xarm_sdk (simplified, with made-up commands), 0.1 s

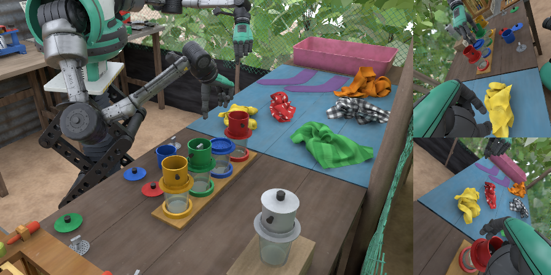R 432 -190 191, 1 0 -100, 51 86 0, 82, tips 15 -2 124, 24 95 125, 6 95 126, -10 40 66, -21 39 59. L 507 196 221, 0 0 -100, 0 100 0, 5, tips 15 -32 124, 15 -61 125, 6 -44 74, -10 -40 66, -21 -39 60. Base. Camera 470 -1146 649, -6 86 -51, 100 6 -1
right.set_servo_cartesian([431.9, -190.1, 191.3, 179.9, 0.4, 149.1])
right.set_gripper_position(725)
right.move_thumb(14.9, -2.0, 124.5)
right.move_index(23.9, 95.0, 125.4)
right.move_middle(6.2, 94.7, 125.5)
right.move_ring(-9.7, 40.0, 65.9)
right.move_little(-21.0, 38.8, 59.5)
left.set_servo_cartesian([507.0, 196.0, 220.7, -179.9, -0.1, 180.0])
left.set_gripper_position(44)
left.move_thumb(14.8, -32.4, 124.5)
left.move_index(15.4, -61.2, 125.4)
left.move_middle(6.1, -43.5, 73.8)
left.move_ring(-10.1, -39.8, 66.1)
left.move_little(-21.5, -39.3, 59.6)
base.move(0.0, 0.0, 0.0)

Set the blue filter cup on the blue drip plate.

right.set_servo_cartesian([383.1, -200.7, 174.8, 180.4, -0.1, 156.0])
right.move_thumb(15.0, -1.2, 124.5)
right.move_index(23.9, 94.8, 125.3)
right.move_middle(6.1, 94.9, 125.5)
right.move_ring(-9.8, 40.1, 65.9)
right.move_little(-21.0, 39.5, 58.6)
left.set_servo_cartesian([507.3, 196.2, 220.7, -179.9, 0.0, 180.0])
left.set_gripper_position(45)
left.move_thumb(15.0, -32.5, 124.5)
left.move_index(15.1, -61.9, 125.3)
left.move_middle(6.1, -43.5, 74.0)
left.move_ring(-10.1, -39.7, 66.1)
left.move_little(-21.1, -39.1, 59.7)
base.move(0.1, -0.1, 0.0)
